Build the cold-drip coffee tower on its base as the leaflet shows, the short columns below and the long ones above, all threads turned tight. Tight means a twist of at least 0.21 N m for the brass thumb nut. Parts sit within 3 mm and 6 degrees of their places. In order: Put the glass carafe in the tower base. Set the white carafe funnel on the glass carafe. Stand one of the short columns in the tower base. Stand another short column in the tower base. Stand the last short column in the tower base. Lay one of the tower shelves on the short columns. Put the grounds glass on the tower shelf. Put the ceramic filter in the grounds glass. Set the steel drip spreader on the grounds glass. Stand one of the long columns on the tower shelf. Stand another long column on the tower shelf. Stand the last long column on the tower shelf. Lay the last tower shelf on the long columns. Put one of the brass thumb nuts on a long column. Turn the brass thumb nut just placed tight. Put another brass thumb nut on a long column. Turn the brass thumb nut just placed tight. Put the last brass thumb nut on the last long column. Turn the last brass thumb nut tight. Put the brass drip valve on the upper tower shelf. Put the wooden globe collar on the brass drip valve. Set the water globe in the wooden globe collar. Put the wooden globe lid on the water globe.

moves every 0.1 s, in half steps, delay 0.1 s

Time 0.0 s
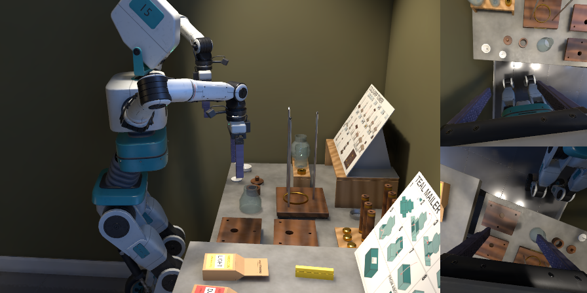C521 R511662601500600500491500600128e454582554 L483637693500600500509500400128e446548755

hold
R492510503507504502500 L501482494e507504505
R478526507516510508500 L500452487e516510510
R464544513528518513500 L502418480e526516513
R455552517539526517500 L503392478e524512501
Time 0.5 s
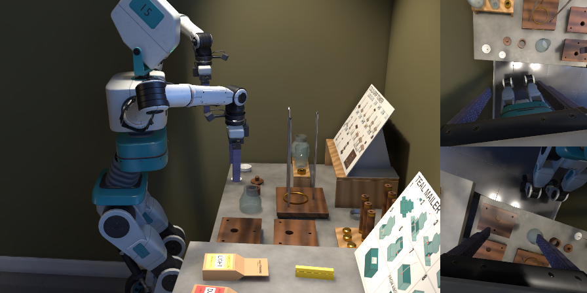C521 R507667603495599512499488599128e451589549 L484626690500600500509500400128e449550757

R449558522545528518500 L503380478e506498482
R443560525542526518500 L502380480e494488467
R441558531540526519500 L499386483e489486457
R443552537542530521500e422678495 L500394487e490486455
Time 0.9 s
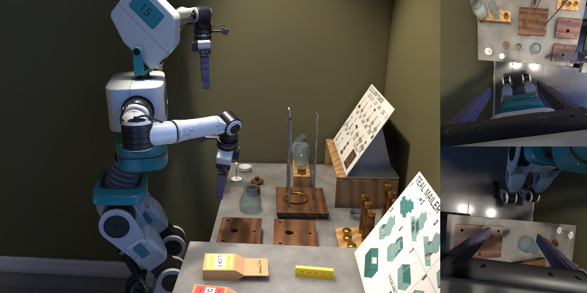C521 R495679608488589545522459588128e438619540 L484601686500600500509500400128e449549751

R441548541543532522500e410662518 L500408487e493490455
R436546548542532521500e399642536 L500430490e496492460
R439538555542532521500 L499454493
R446526555543534522500 L500478497
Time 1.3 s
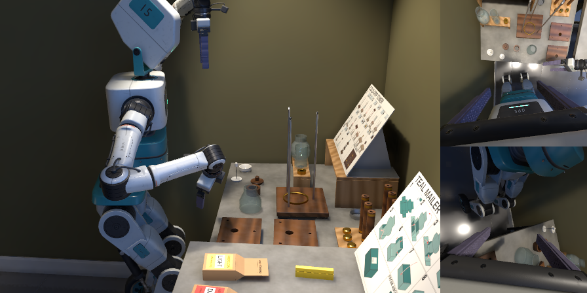C521 R482689619491567573549439562128e417651547 L484585684500600500509500400128e448547743

R457516549542534521500
R465510543538532519500
R472508535532526515500
R478506527523518513500
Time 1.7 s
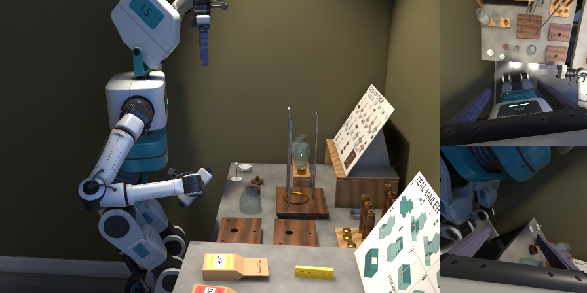C521 R474692628503543590569434529128e397661560 L484584684500600500509500400128e448547742

R485506520513510507500
R490502510505504503500
hold
R500500500500500500500
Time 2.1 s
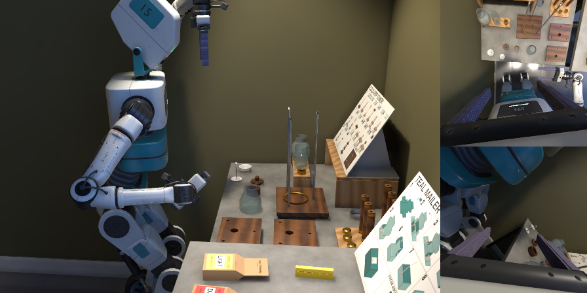C521 R472692631506537593573435521128e393663563 L484584684500600500509500400128e448547742

hold
B503500497
B514500486
B529499471
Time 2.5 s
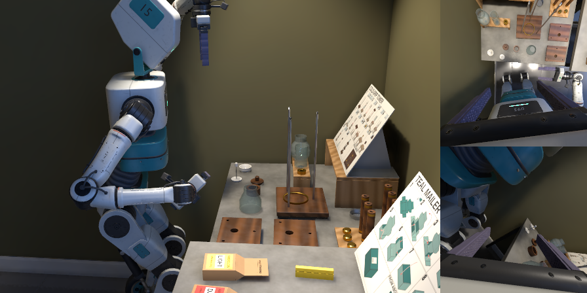C521 R473692630508537593573435520128e393663564 L486584683501600500508500400128e451547742

R503502498 B541499460
B543499459
B534499467
B518499482
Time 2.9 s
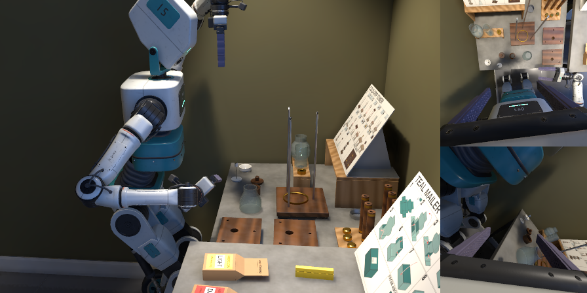C521 R485693624518537591575435512128e398663567 L505584675500600500496500400128e475547737

hold
R498498501
hold
hold
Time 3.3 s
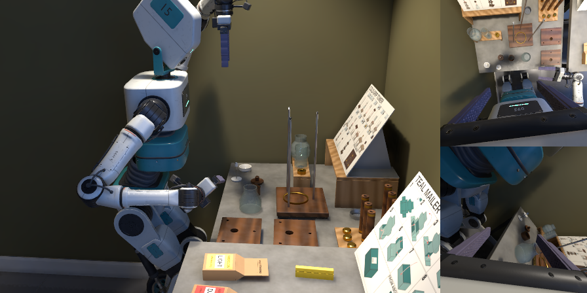C521 R485692623519537591575435511128e398663567 L504584674500600500495500400128e477547737

hold
hold
R523486507496504508500
R550472514493510521500
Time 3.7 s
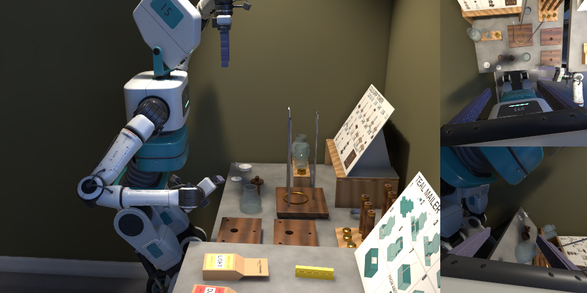C521 R487691624519538590577437511128e399662566 L504584674500600500495500400128e477547737

R571470523486518537500
R581478525482524548500
R573488521484522541500
R558498515488518533500
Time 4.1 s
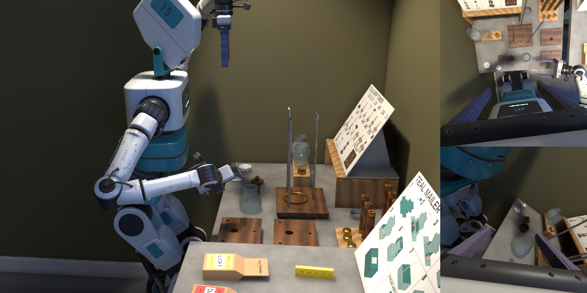C521 R503687629517554582593464505128e420655550 L505584674500600500495500400128e477547737

R550502514489518529500e585446456
R548502513488516527460e584454467
R549504510488516527460e579498494
R550504512490516526460e575538517
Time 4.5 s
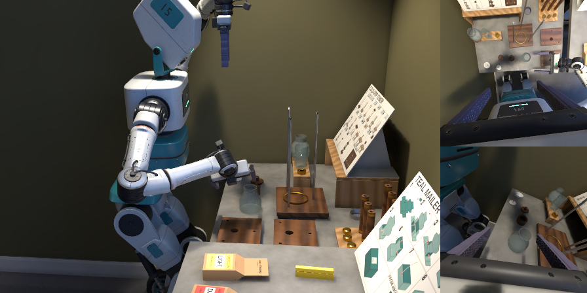C521 R513687631513565575599485496125e439649544 L505584674500600500495500400128e477547737

R548504516490514526460e575552530
R545502515492512519479e569542532
R541500513494508512500
R525500509
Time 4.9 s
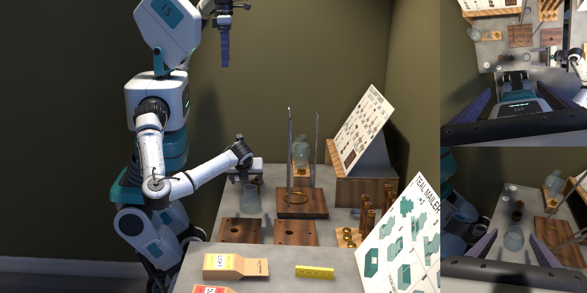C521 R523688634509571570599500488088e454658551 L505584674500600500495500400128e477547737

hold
hold
hold
R502500499500500500500
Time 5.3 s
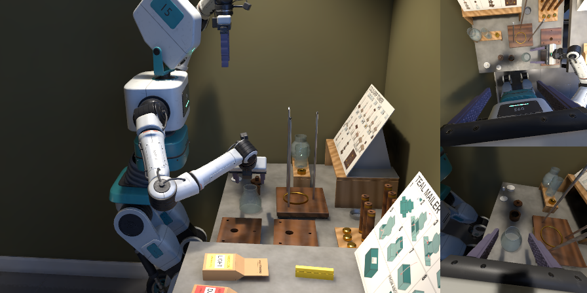C521 R524688635509571570599500487082e455658551 L505584674500600500495500400128e477547737

hold
hold
hold
R500516510
R502530522
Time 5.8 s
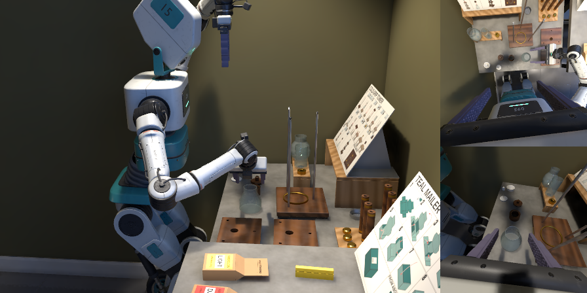C521 R524688635509571570599500487082e455659552 L505584674500600500495500400128e477547737

R501536527
R503538526
R503536523
R502530519
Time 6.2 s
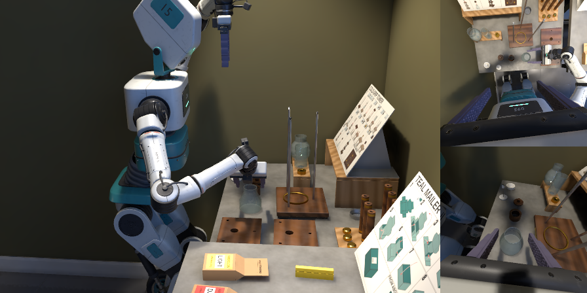C521 R525696640509571570599500488082e456664555 L505584674500600500495500400128e477547737

R500516513
hold
hold
R500500500500500500460
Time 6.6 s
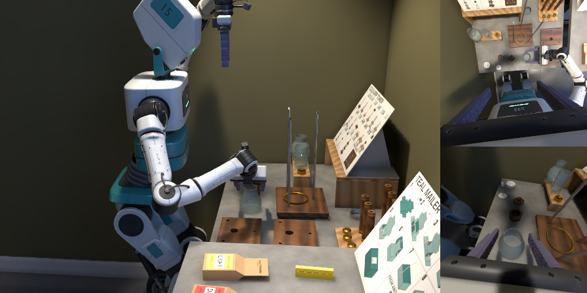C521 R525699643509571570599500487082e456665556 L505584674500600500495500400128e477547737

R500502500500500500460
R500500500500500500460
hold
R500500500500500500467
hold
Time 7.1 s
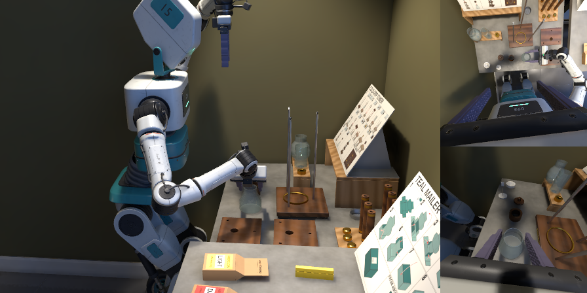C521 R525699643509571570599500487050e456665556 L505584674500600500495500400128e477547737

hold
hold
R504476499
R512452499500502500500
R526452497500516500500
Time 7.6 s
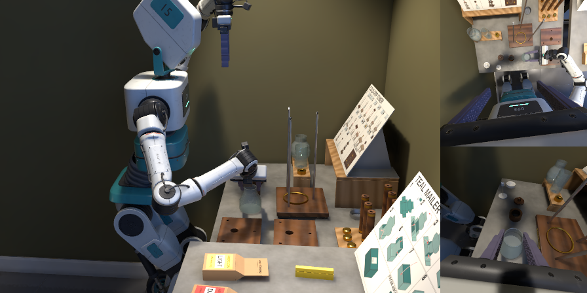C521 R526696642509571570599500487050e458663556 L505584674500600500495500400128e477547737

R533470497500532500500
R535482496502542499500
R533488494502546499500
R533492494500548500500
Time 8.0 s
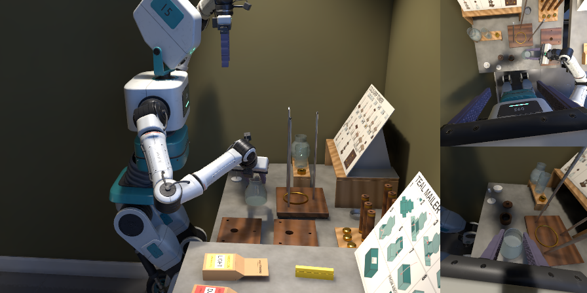C521 R533690641526571566593500463050e456662554 L505584674500600500495500400128e477547737

R533492494500548500500
R532492495500548500500e498526520
R530492496501548502500
R530492496501548502500
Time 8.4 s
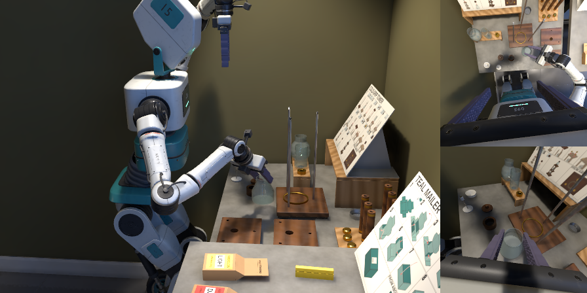C521 R540688640548571552574500432050e456667558 L505584674500600500495500400128e477547737

R528490501500548500500
R521490507500548500500
R516490510502548499500
R509492511502544499500
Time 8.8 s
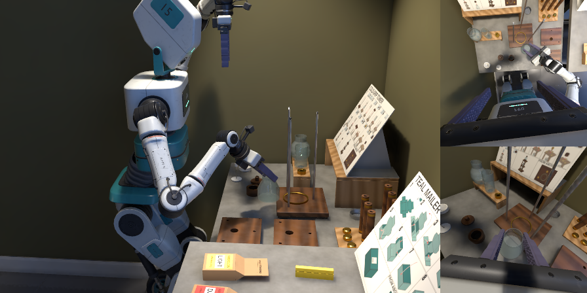C521 R545687641563571532545500411050e462676570 L505584674500600500495500400128e477547737

R500494513500538500500e542514546
R498494517500534500500e579456497
R500496516500534500500e606410470
R509500508501530502500e602406484
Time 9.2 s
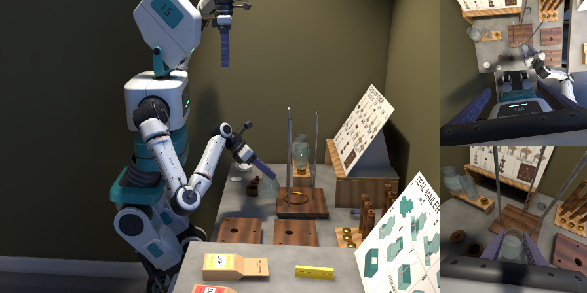C521 R545685644570570512517500401050e478669573 L505584674500600500495500400128e477547737

R530500509501520502500e578430502
R550500512501510502500e557446508
R565500505e537458504
R574500497500500500500e520474502
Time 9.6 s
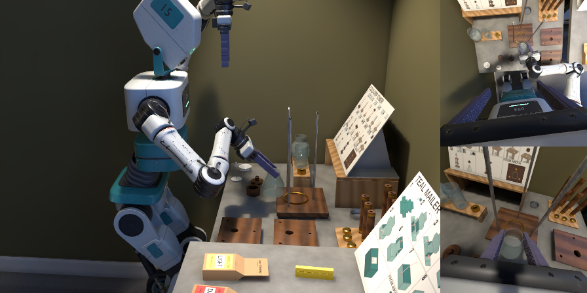C521 R553685646571571503504500400050e492656574 L505584674500600500495500400128e477547737

R576502493e514484504
R569504494
R552506495
R533508497
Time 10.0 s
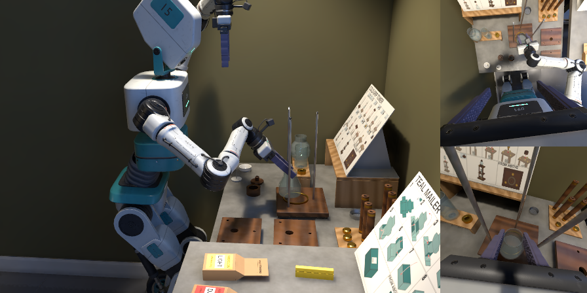C521 R569686645570571502503500400050e494654575 L505584674500600500495500400128e477547737

hold
hold
hold
R500500500
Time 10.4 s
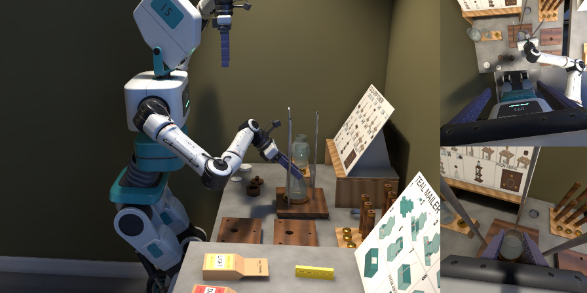C521 R572687645571571503504500400050e494654575 L505584674500600500495500400128e477547737

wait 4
R498502501
R498506501
R498508501499500498500
R500508500
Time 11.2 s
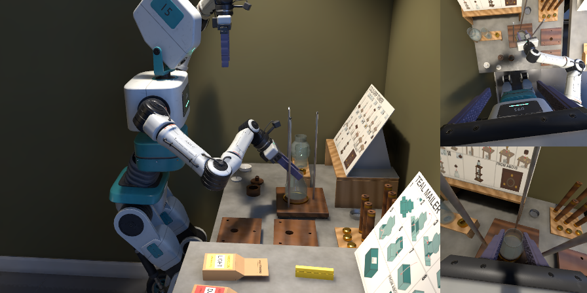C521 R572688645571571502504500400050e494655576 L505584674500600500495500400128e477547737

R501508502
R500510500
R500510500
R500508500
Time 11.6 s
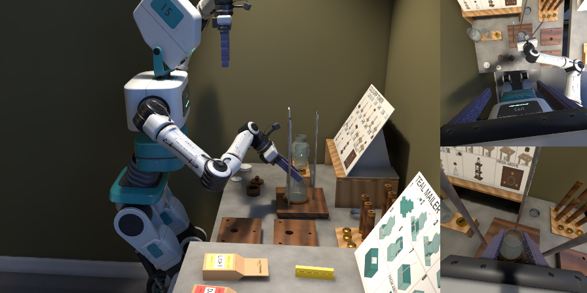C521 R572690645571570502504499400050e494656576 L505584674500600500495500400128e477547737

R500508500
R500508500
hold
hold
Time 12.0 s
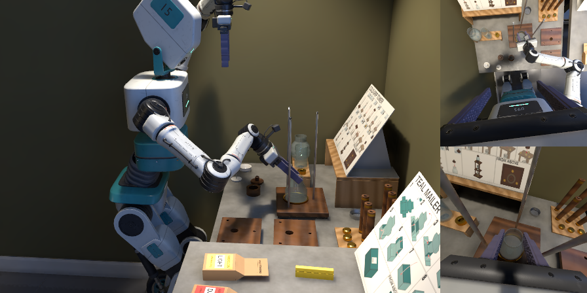C521 R572692645571570502504500400050e493656576 L505584674500600500495500400128e477547737

R500504500500500500514
hold
hold
R500502500
hold
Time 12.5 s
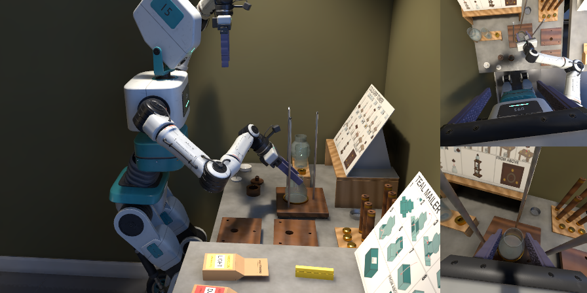C521 R572692645571570502504499400064e493656576 L505584674500600500495500400128e477547737

hold
R482476499
R459454499
R434456504
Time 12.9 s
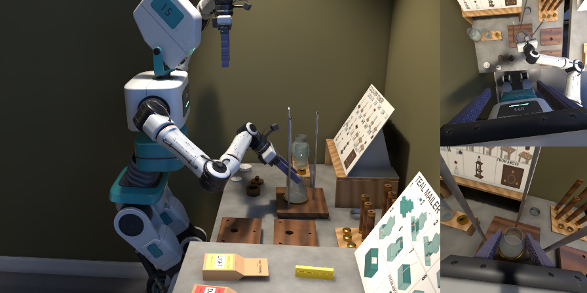C521 R567687645571570503504500400064e493655574 L505584674500600500495500400128e477547737

R417470512e499496496
R414480530e518482506
R418488552498496501500e540464525
R437494585498476501500e548454531
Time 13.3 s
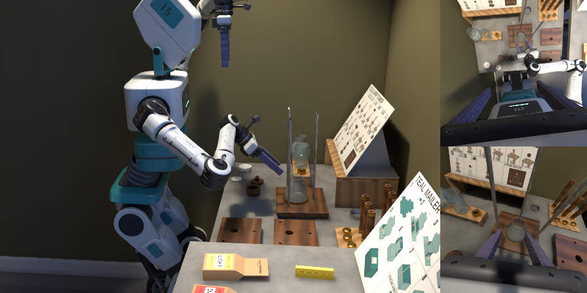C521 R550682651571570504505500400064e496651576 L505584674500600500495500400128e477547737

R454498613500456503500e538468536
R461504625500444503500e526486533
R465510627501436502524e516492523
R467518626501432502500
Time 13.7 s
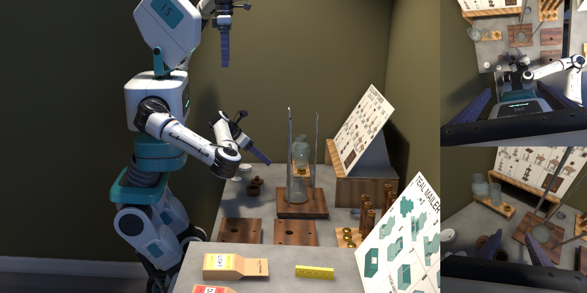C521 R541683677564571530543499410064e503647583 L505584674500600500495500400128e477547737

R464528622501432502500
R464536620501432502500
R464544615501432502500e515496532
R463550611503432500500e519490541
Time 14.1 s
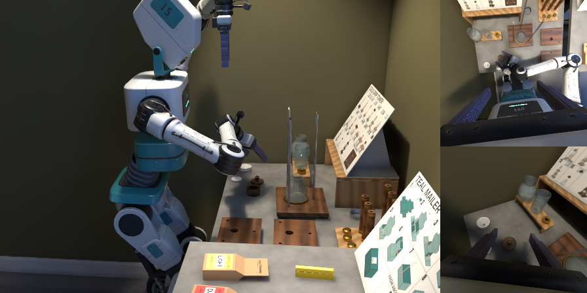C521 R533691703541571556581500441088e506647590 L505584674500600500495500400128e477547737

R462556607503432500500e522486551
R467554597502440499500e522488564
R471550586502452499500e519490569
R478540566503470500500
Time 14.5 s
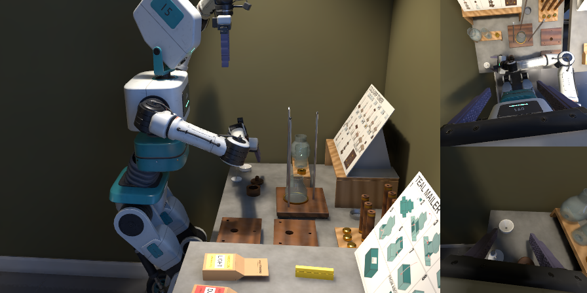C521 R526703724513571569598500481088e511644603 L505584674500600500495500400128e477547737

R487528546503486500500
R493516523500496500500
R499504508
hold
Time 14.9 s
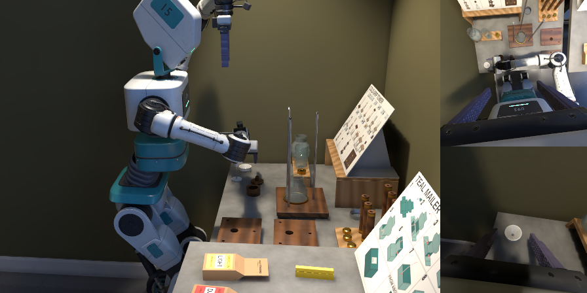C521 R524706730509571570599500487088e511646609 L505584674500600500495500400128e477547737

hold
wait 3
R501516512
R503530523
R502538529
